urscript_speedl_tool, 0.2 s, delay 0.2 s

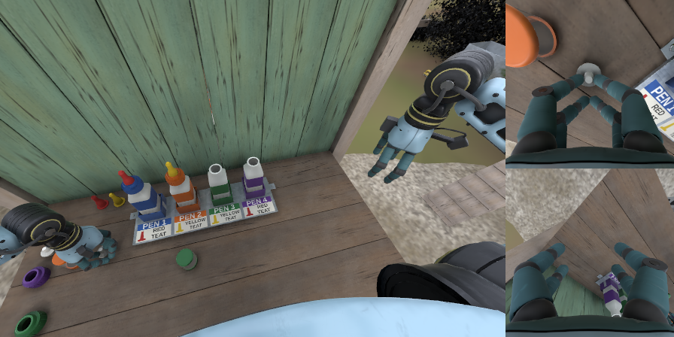R 329 373 306, -1 100 0, -49 0 -87, 67, tips 19 -42 131, 19 42 131, -19 42 131, -19 -42 131. L -425 582 145, 0 100 0, 59 0 81, 12, tips 18 13 131, 19 -16 131, -19 -7 131, -19 7 131. Base. Camera 613, 0 79 61, 100 0 0

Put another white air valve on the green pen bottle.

speedl(in_tool([0.000, 0.000, 0.000, 0.00, 0.00, 0.00]), a=5) # right
rq_move(99) # right
set_thumb([0.000, 0.000, 0.000]) # right
set_index([0.000, 0.000, 0.000]) # right
set_middle([0.000, 0.000, 0.000]) # right
set_ring([0.000, 0.000, 0.000]) # right
speedl(in_tool([0.000, 0.000, 0.000, 0.00, 0.00, 0.00]), a=5) # left
rq_move(255) # left
set_thumb([0.000, 0.000, 0.000]) # left
set_index([0.000, -0.006, 0.004]) # left
set_middle([0.000, -0.009, 0.007]) # left
set_ring([0.000, 0.009, 0.007]) # left
set_base([0.000, 0.000, 0.00])
